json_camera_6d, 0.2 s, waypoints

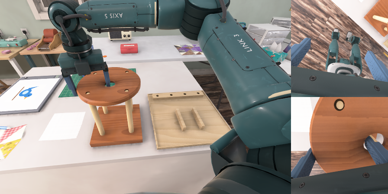R -178 -28 436, 0 76 65, 95 -20 24, 95. L -314 -46 152, 0 76 65, 85 -34 40, 110. Base. Head -31 40. Camera 477, 0 -76 -64
{"right": {"position": [-0.178, -0.028, 0.436], "rotation": [-0.314, -0.617, 0.721, 0.949, -0.201, 0.242], "gripper": 0.095}, "left": {"position": [-0.314, -0.046, 0.152], "rotation": [-0.523, -0.550, 0.652, 0.853, -0.338, 0.399], "gripper": 0.110}, "base": [0.000, 0.000, 0.000], "head": [-0.549, 0.700]}

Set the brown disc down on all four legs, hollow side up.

{"right": {"position": [-0.178, -0.027, 0.437], "rotation": [-0.310, -0.613, 0.727, 0.951, -0.194, 0.242], "gripper": 0.103}, "left": {"position": [-0.314, -0.046, 0.152], "rotation": [-0.523, -0.550, 0.652, 0.853, -0.338, 0.399], "gripper": 0.110}, "base": [0.000, 0.000, 0.000], "head": [-0.549, 0.700]}
